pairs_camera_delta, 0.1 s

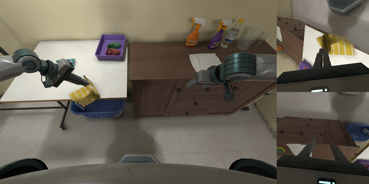R 298 -33 617, 0 16 99, -100 -4 1, 70. L -289 -48 667, 44 26 86, -73 65 18, 4. Base. Head 0 56. Camera 1444, 0 -56 -83

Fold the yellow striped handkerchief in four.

R: position x=+0 y=+0 z=+0 rotation rx=+0.0 ry=+0.1 rz=+0.0 | L: position x=-23 y=+18 z=+0 rotation rx=+3.4 ry=+5.0 rz=-3.4 grip=+1 | base forward=+0 left=+0 turn_left=+0.0 | head pan=+0.1 tilt=-0.2
